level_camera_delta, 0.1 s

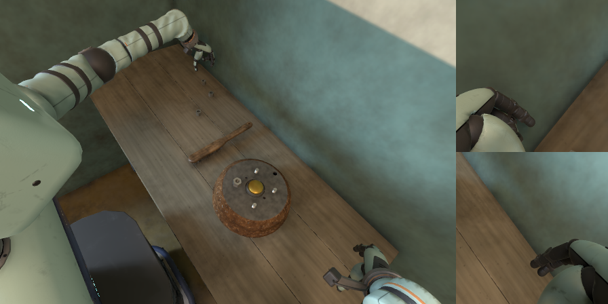R 308 499 68, 0 100 0, 67 0 74, 81, tips 13 -8 104, 18 86 105, 3 86 106. L -43 548 789, 0 100 0, -85 0 -53, 36, tips 13 -6 105, 13 -73 106, 5 -37 62. Base. Camera 632, 8 82 57, 100 -10 0

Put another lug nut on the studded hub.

Rt501500500i500500500m500499500 L499515499500500500487t500489500i500509500m500500500 B500500500
